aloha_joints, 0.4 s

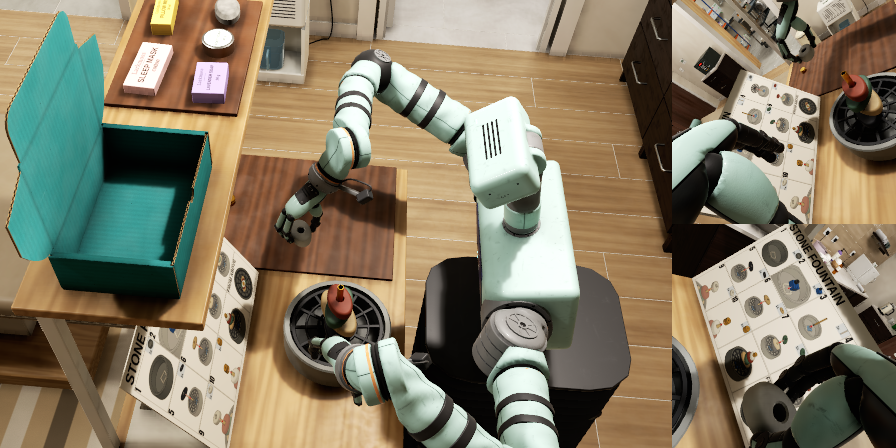R joints 114 50 -65 109 111 -94 87, 472 12 226, 0 0 -100, 87 50 0, 34, tips 13 15 104, 20 62 105, 5 61 105. L joints 115 114 -68 107 164 -102 11, 380 352 311, 0 0 -100, -65 76 0, 81, tips 13 10 103, 18 -89 104, 3 -90 105. Torso joints 190. Base. Camera 389 893 1345, 1 -63 -78, -100 -7 4
[2.010, 1.993, -1.182, 1.875, 2.866, -1.774, 0.198, 1.00, 0.013, 0.010, 0.103, 0.018, -0.089, 0.104, 0.003, -0.090, 0.105, 1.994, 0.864, -1.139, 1.904, 1.933, -1.643, 1.521, 0.42, 0.013, 0.015, 0.104, 0.020, 0.062, 0.105, 0.005, 0.061, 0.105, 0.190, 0.000, 0.000, 0.000]

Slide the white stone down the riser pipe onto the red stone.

[2.011, 1.992, -1.181, 1.876, 2.865, -1.773, 0.199, 1.00, 0.013, 0.010, 0.103, 0.018, -0.089, 0.104, 0.003, -0.090, 0.105, 2.167, 0.671, -1.193, 1.900, 1.973, -1.663, 1.750, 0.23, 0.013, 0.026, 0.102, 0.019, 0.056, 0.104, 0.005, 0.056, 0.104, 0.190, 0.000, 0.000, 0.000]
